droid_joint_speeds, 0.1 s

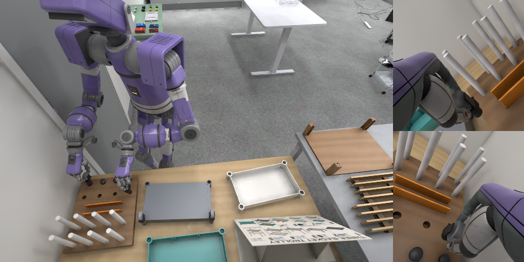R joints 19 19 -26 111 10 -68 15, 422 -99 132, 0 0 -100, 96 28 0, 18, tips 16 24 124, 14 70 125, 6 45 63, -10 42 56. L joints 21 25 -58 112 -42 -85 77, 385 111 131, 32 22 -92, -89 -26 -37, 19, tips 16 -23 124, 15 -69 125, 6 -45 63, -10 -42 56. Torso joints 497. Base. Camera 600 564 989, -58 -25 -77, -39 92 0

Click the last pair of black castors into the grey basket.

[0.01, 0.05, 0.03, 0.03, 0.06, -0.02, -0.01, 0.97, 0.000, 0.000, 0.000, 0.000, 0.000, 0.000, 0.000, 0.000, 0.000, 0.000, 0.000, 0.000, 0.00, -0.02, 0.02, 0.01, 0.01, -0.01, -0.03, 0.96, 0.000, 0.000, 0.000, 0.000, 0.000, 0.000, 0.000, 0.000, 0.000, 0.000, 0.000, 0.000, 0.000, 0.000, 0.000, 0.00]
